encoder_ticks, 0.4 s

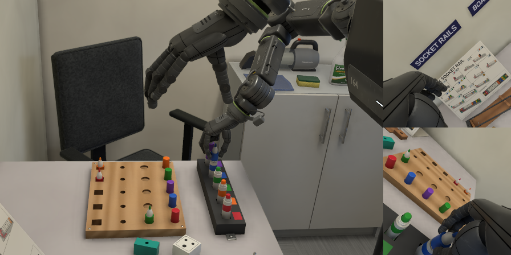R joints 41 76 -89 131 6 -57 88, 366 -267 103, 0 0 -100, 100 -3 0, 18, tips 13 23 105, 20 54 106, 5 54 105, -8 35 50, -18 33 45. L joints -24 132 34 107 101 -54 46, 529 266 486, 0 0 -100, -100 0 0, 81, tips 13 10 103, 18 -89 104, 3 -90 105, -11 -90 102, -24 -88 86. Torso joints 837. Base. Camera 621 836 720, -15 -89 -43, -99 13 7
2516,2910,1036,3541,2118,1404,3049,18,13,23,105,20,54,106,5,54,105,-8,35,50,-18,33,45,1779,3548,2434,3267,3202,1438,2566,81,13,10,103,18,-89,104,3,-90,105,-11,-90,102,-24,-88,86,837,0,0,2048

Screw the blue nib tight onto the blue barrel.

2644,2969,945,3445,2461,1783,2397,27,13,19,105,21,60,106,5,59,105,-8,33,52,-18,33,47,1778,3548,2434,3266,3202,1439,2566,81,13,10,103,18,-89,104,3,-90,105,-11,-90,102,-24,-88,86,837,0,0,2048
